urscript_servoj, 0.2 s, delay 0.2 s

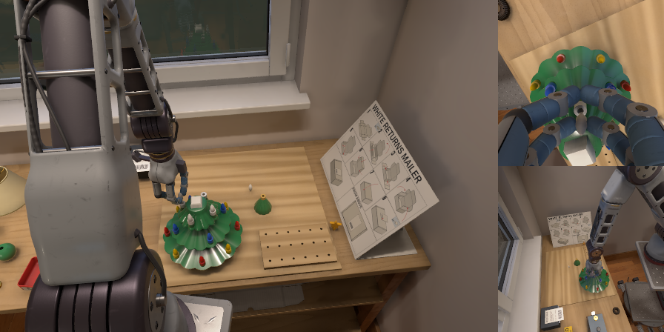R joints -12 36 131 -1 13 21, 593 83 217, 0 0 -100, 99 -14 0, 0, tips 18 -7 146, 18 7 146, -18 12 147, -18 -12 147. Torso joints 546. Base. Camera 68 -199 908, 68 10 -73, 12 -99 -2
servoj([-0.2085, 0.6288, 2.2877, -0.0174, 0.2252, 0.3680])
rq_move(255)
set_thumb([0.018, -0.007, 0.146])
set_index([0.018, 0.007, 0.146])
set_middle([-0.018, 0.012, 0.147])
set_ring([-0.018, -0.012, 0.147])
set_torso([0.546])
set_base([0.000, 0.000, 0.0000])

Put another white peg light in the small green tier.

servoj([-0.2068, 0.6405, 2.2902, -0.0168, 0.2100, 0.3650])
set_thumb([0.018, -0.005, 0.145])
set_index([0.018, 0.004, 0.145])
set_middle([-0.018, 0.006, 0.145])
set_ring([-0.018, -0.006, 0.145])
